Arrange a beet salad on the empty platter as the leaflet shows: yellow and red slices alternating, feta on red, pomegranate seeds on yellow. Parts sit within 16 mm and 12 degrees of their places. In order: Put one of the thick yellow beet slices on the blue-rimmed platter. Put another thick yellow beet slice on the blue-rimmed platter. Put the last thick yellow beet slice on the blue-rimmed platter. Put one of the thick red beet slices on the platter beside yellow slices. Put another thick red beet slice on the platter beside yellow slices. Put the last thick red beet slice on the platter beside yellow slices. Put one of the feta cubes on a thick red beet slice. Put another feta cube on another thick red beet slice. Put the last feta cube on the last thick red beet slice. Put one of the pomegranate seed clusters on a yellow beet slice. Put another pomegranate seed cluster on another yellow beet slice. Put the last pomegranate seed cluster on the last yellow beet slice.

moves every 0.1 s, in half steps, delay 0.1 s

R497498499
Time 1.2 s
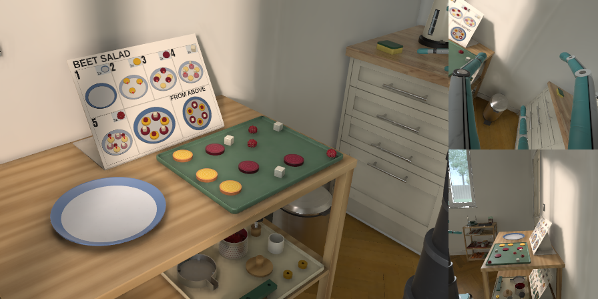C529 R649596574438520576576495564175t500404700i583548700m417548700e691631444

B500503500
B500511500
B500522500
B500533500
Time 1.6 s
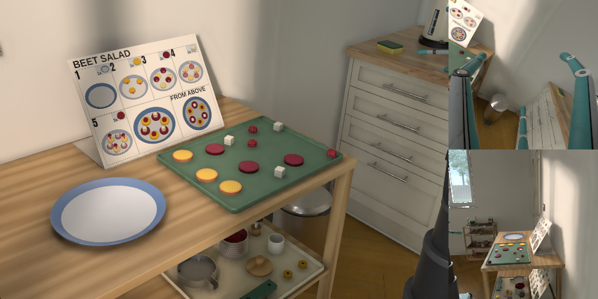C529 R648597573437520575576496564175t500404700i583548700m417548700e690631443

B500543500
B500552500
B500558500
B500563499
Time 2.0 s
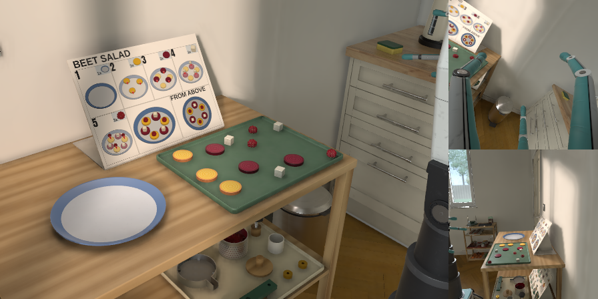C529 R632596560437520575576496564175t500404700i583548700m417548700e676630431

B501565499
B501567500
B500566500
B500564500
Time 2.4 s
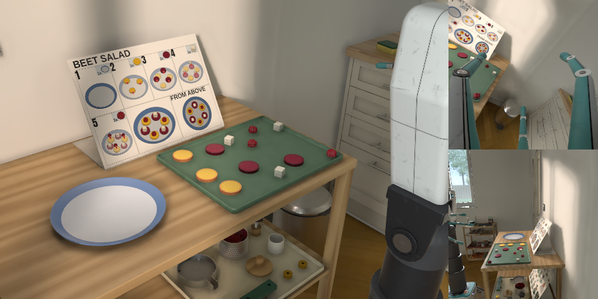C529 R610596541438520576576495564175t500404700i583548700m417548700e655630413

B500560500
B500555500
B500547499
B500538499
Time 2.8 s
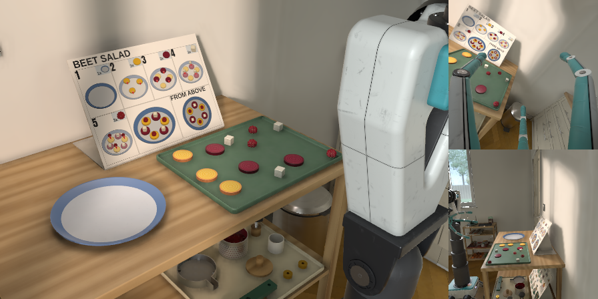C529 R591596524438520576576495564175t500404700i583548700m417548700e635631396

B500528500
B500517500
hold
hold
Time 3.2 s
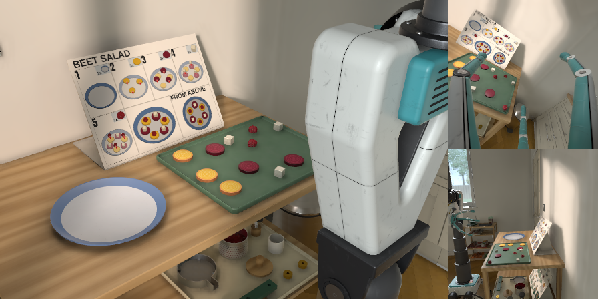C529 R582596517438520576577495564175t500404700i583548700m417548700e626631388

B500500500
R499500503
R483494498499498503500
R464486497497494506500
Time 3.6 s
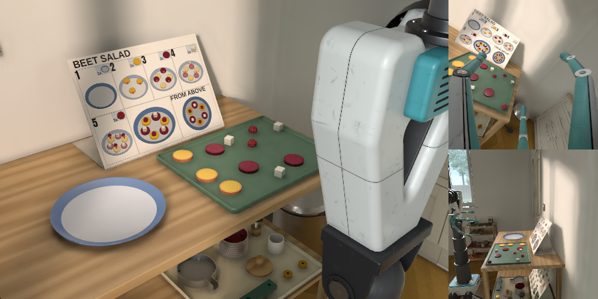C529 R584597519438520576577496564175t500404700i583548700m417548700e626631388

R445480500493490513500
R428474506490484519500e500514555
R408468507487480526500e497518573
R388460507482474530500e495520590
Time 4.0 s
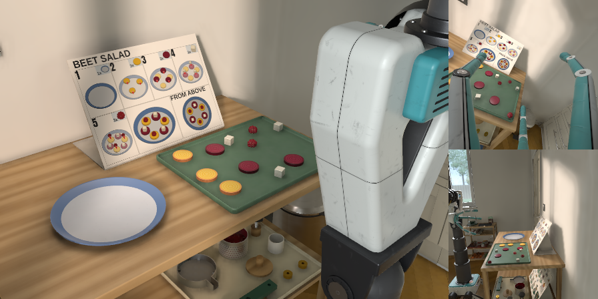C529 R575594518432517571573504569175t500404700i583548700m417548700e626632392

R370454501476470531500e496518605
R356446492470464533500e496514621
R346440482465460531500e495508635
R339436470460458527500e494502647
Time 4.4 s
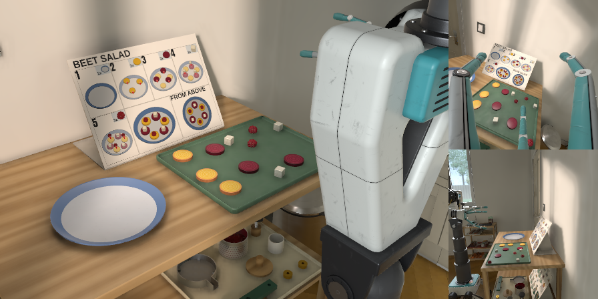C529 R554586518419513557558525577175t500404700i583548700m417548700e625635407

R337434457457456521500e492492655
R338436443453456514500e490480663
R346442432448456506500e490466668
R357452424443460497500
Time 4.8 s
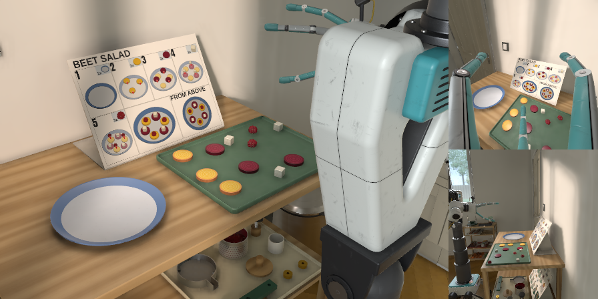C529 R528576510406513533535550579175t500404700i583548700m417548700e624634431

R373464419442464486500
R391480419441472476500
R411494421442482466500e498408654
R432510430443492458500e505394641
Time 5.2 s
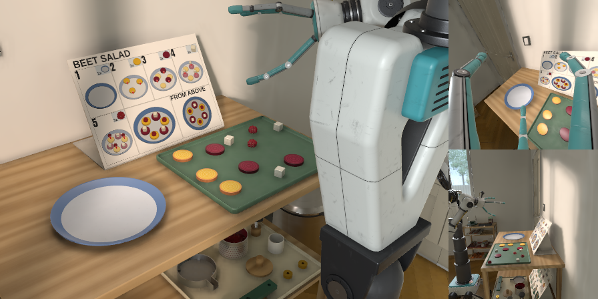C529 R507572497404526509525571565175t500404700i583548700m417548700e622626458

R452522442444504453500e513384627
R475534459447516449500e516380612
R495542475452528446500e524376597
R514548492457538446500e528374580
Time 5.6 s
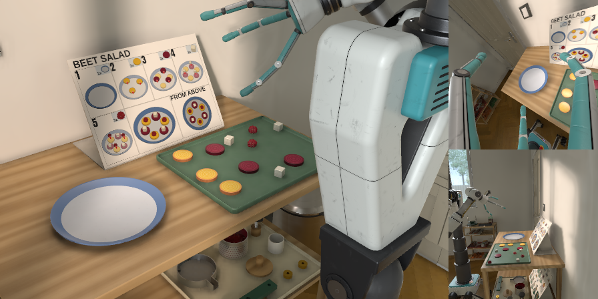C529 R500578487414551499546579541175t500404700i583548700m417548700e622608480

R530548509460548449500e536374565
R544546521464556451500e541380550
R557542533469562456500e544384535
R566536541473564460500e549390523
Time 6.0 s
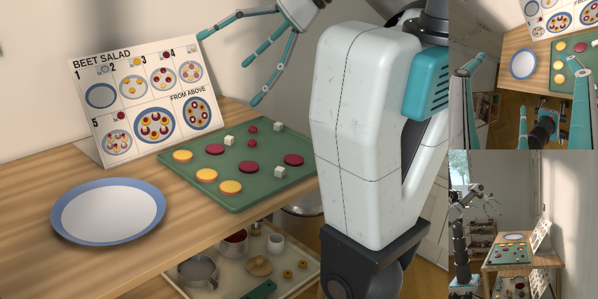C529 R506587489432573505573568509175t500404700i583548700m417548700e626588492

R571532545479566466500e551398510
R574526546482564471500e551408501
R572520543486562475500e548418496
R569514537488558479500e546428493
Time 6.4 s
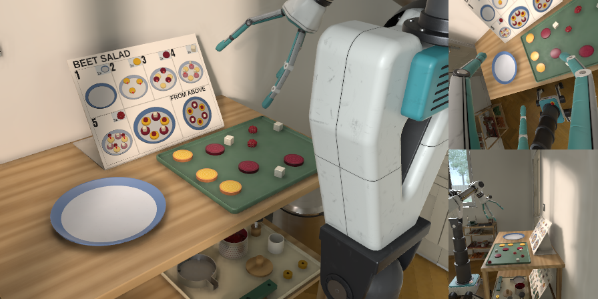C529 R518594498450585516581552474175t500404700i583548700m417548700e632572496

R561510532491550484500e542438488
R554508527493542488500e540450485
R544504521495534491500e531460485
R531502515496526493500e524470489
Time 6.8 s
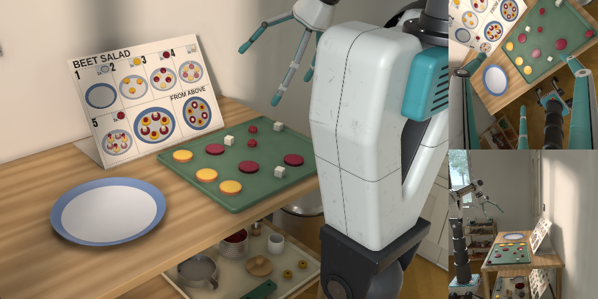C529 R529596504463590524575544450175t500404700i583548700m417548700e637563495

R517500506
hold
hold
hold
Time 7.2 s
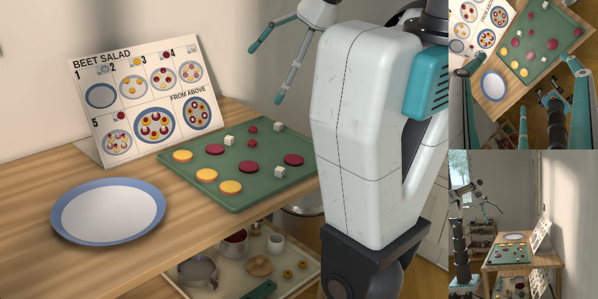C529 R533597506467591525571541443175t500404700i583548700m417548700e639560494

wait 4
R498494492
hold
hold
hold
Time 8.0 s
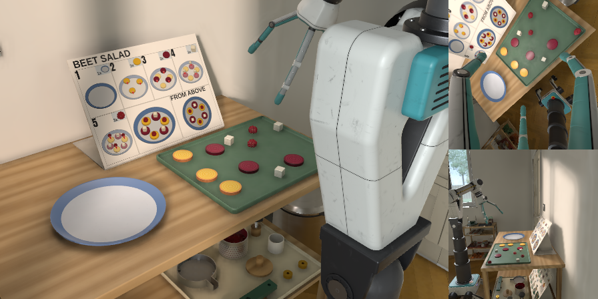C529 R533596506467591525571541443175t500404700i583548700m417548700e639560495

hold
R489518492t500503500i497498500m503499500
R479540487t500509500i492496500m508496500
R464570481t500512500i490494500m510494500
R453592478t500511500i490494500m509494500
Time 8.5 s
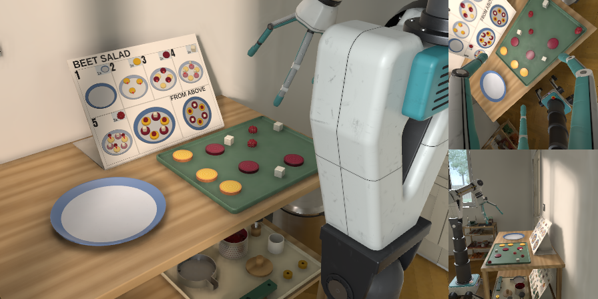C529 R532599505468591525571541443169t500409700i579545700m421546700e638561495

R444612474502498499500t500511500i491494500m509494500
R441622471t500511500i491495500m509495500
R439630472t500511500i490495500m510495500
R438632475501498502500t500511500i490495500m510495500
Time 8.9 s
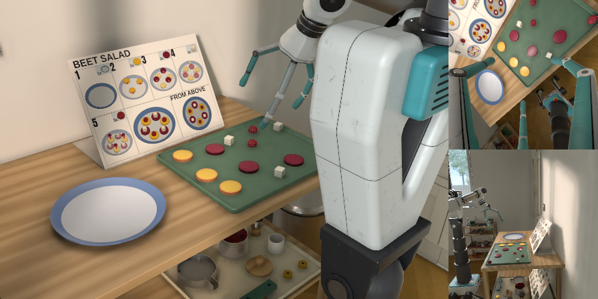C529 R524615502468591525572541444138t500425700i566537700m434538700e631570497

R438634479501498502500t500511500i490494500m510494500
R440632483t500511500i490494500m509494500
R444626490t500511500i490494500m510494500
R451616495t500511500i490494500m510494500
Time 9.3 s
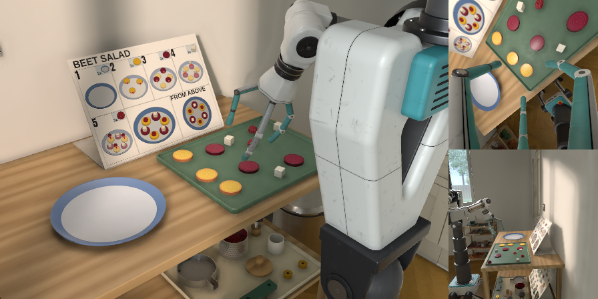C529 R514636499467591525572541444108t500440700i552530700m447530700e624583496

R462596501t500511500i490494500m510494500
R470574503t500503500i496497500m504498500
R481546503t500508499i490494499m510494499
Rt500501500i499499500m501499500
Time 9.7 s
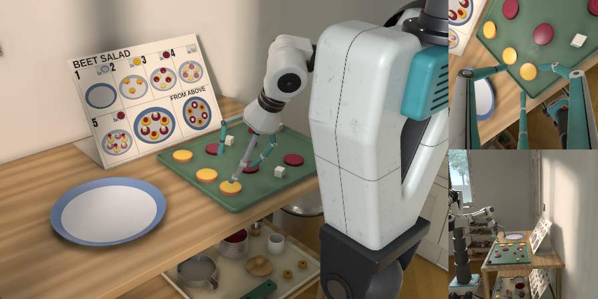C529 R507653499467591525572541445082t500453700i541523700m459524700e618592494

Rt500506499i494497499m506496499
Rt500498500i503502500m498502500
R498498496500498500500
hold
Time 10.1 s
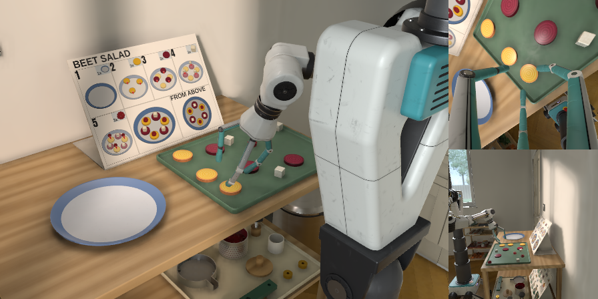C529 R506656500467591525572542445071t500457699i536520699m464521699e618594493

hold
R501498497m499500500
R499500498
R495514503
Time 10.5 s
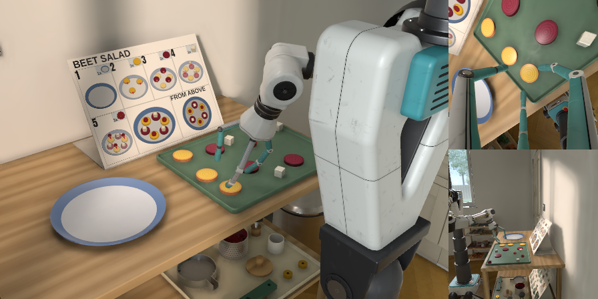C529 R506656499467591525573542445077t500455699i539522699m461523699e618594493

R489530509
R486542512
R483542511
R486536508
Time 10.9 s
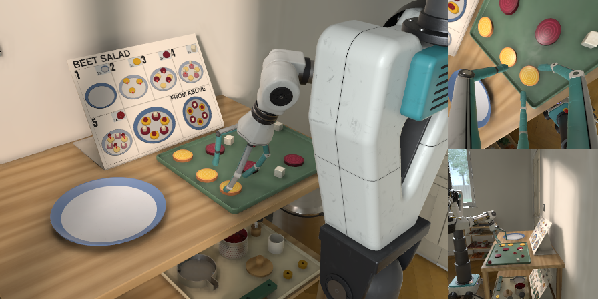C529 R504661501467591525573541445077t500455699i539522699m461523699e617595492

R489528506t500503500i498499500m502499500
R493518504t500508500i493496500m507496500
R496510500t500501500i498499500m502499500
Rt500505499i492496499m507496499
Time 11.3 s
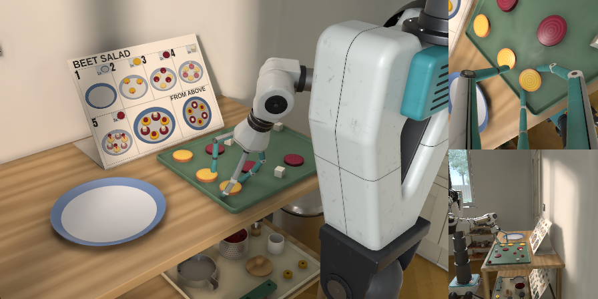C529 R502665503467591525573541445067t500460699i535520699m465520699e615598492

Rt500510498i487493498m513493498
Rt500513499i485492498m515492498
Rt500508499
hold
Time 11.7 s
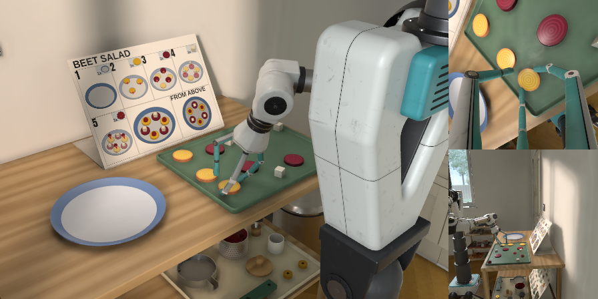C529 R502666503467591525573541445052t500471698i531514699m469514699e615598491

R501496497t500494502i498504501m502504501
R501486497t500494502i498505501
R501474497i498505501m503505501
R500460496i497503500
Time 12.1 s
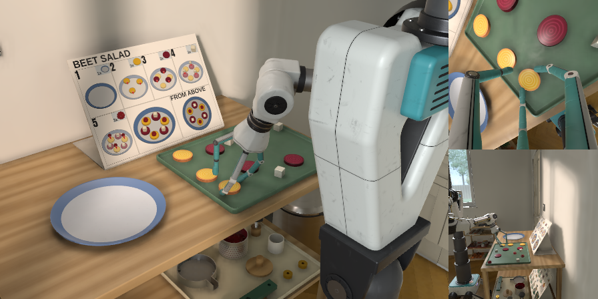C529 R502665503467591525573541445057t500467699i531518700m468517700e615598492

R498448496m504501500
R498456496i496500499
Ri495499499m505499499
Ri495498499m506498499
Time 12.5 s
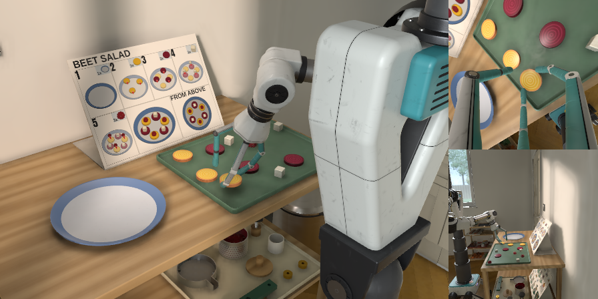C529 R502659503467591525573542445059t500466699i532520700m468520700e615596493

Ri495498499
Ri494497499m506497499
hold
Ri493498499m507497498
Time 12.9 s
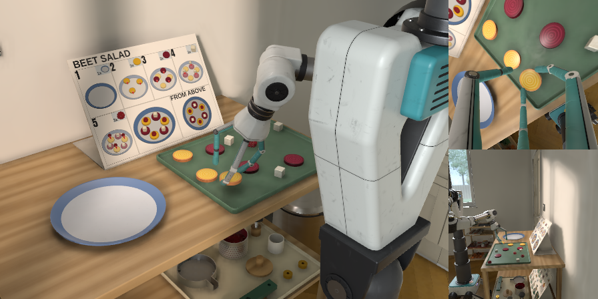C529 R502658503467591525573542445058t500466699i532518700m469518700e615596493

Ri493498499
Ri492498499m507498498
R502498499m507499499
Ri492497499m508499499
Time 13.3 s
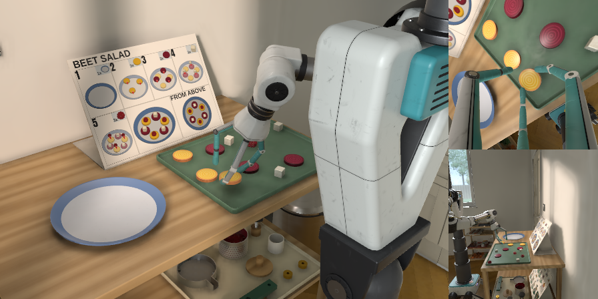C529 R502658503467591525573542445057t500466699i531518700m469517699e615595493

Ri491497499
hold
Rm509499499
Ri491498498
hold
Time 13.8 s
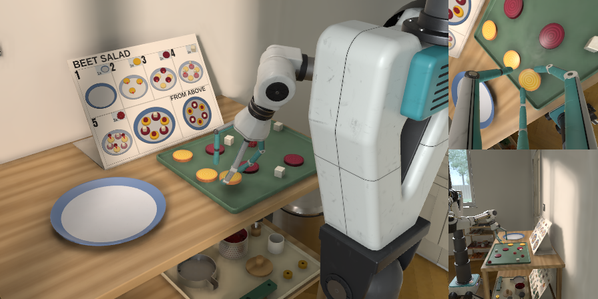C529 R503658503467591525573542445056t500466699i531517700m469517699e615595493

R492488493i490499498m510499499
R475474488
R451462481503498501500
R423458472503496501500m511498498
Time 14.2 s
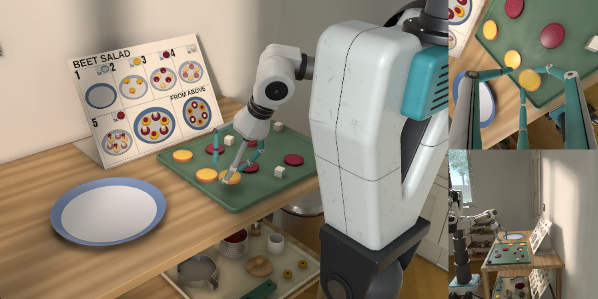C529 R502657502467591525573542445056t500466699i530517700m469517700e614596493

R399462462500494500500
R379468455500492500500i490499498m512498498
R368476452501490502500
R363484450503488501500
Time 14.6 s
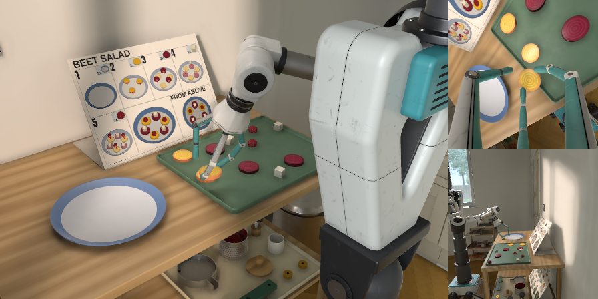C529 R488651498466591524574542447056t500466699i530517700m469517700e599599495

R360490449501486502500i489499498m512498498
R360494449501484502500
R361496451502484504500
R361496451502486504500m513498497
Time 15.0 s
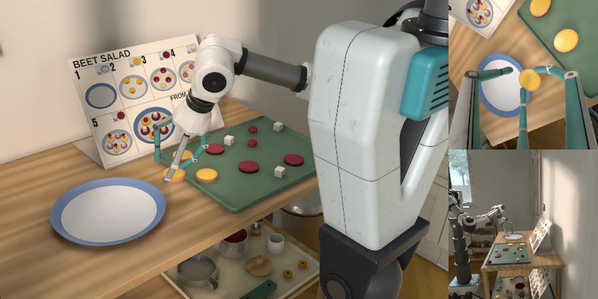C529 R466650490464591522577542453056t500466699i530517700m469517700e577603493

R361498451502486504500
R360500449502486504500i488499498
R363506450502486504500
R365512451501488502500
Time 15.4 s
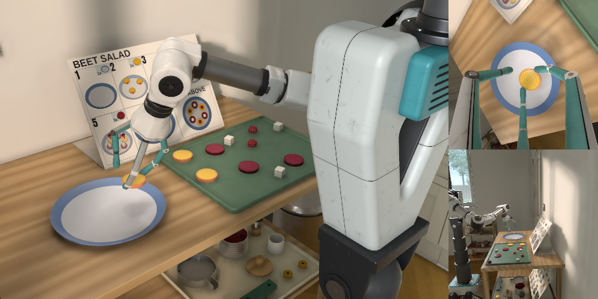C529 R443650483461590520580544459056t500466699i531517700m470517699e557602489

R375524452501490502500i487498498
R390538458501492502500m513499498
R415550467
R444560478
